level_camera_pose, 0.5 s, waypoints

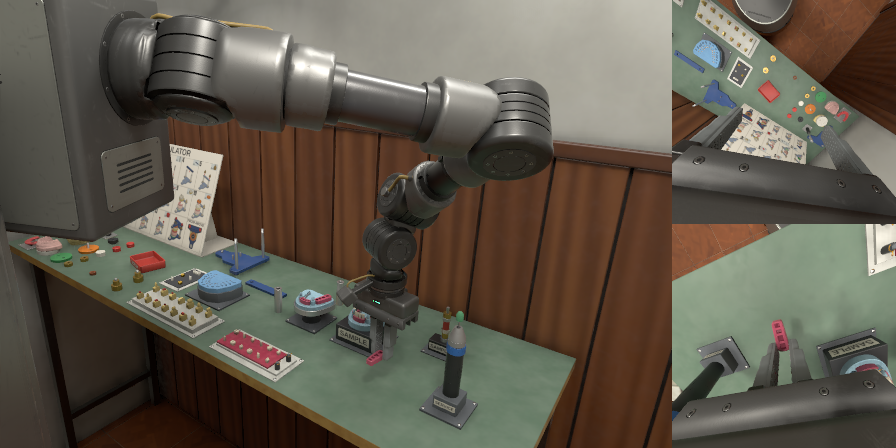R 97 516 772, 0 100 1, -72 0 69, 16. L -582 159 1210, 0 100 0, -97 0 23, 110. Base. Camera 587, 1 34 94, 100 -2 0
R524629443500600501428500569016 L355540553500600500403500523110 B500500500

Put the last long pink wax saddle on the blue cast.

R500622485500600501411500546011 L354540553500600500403500523110
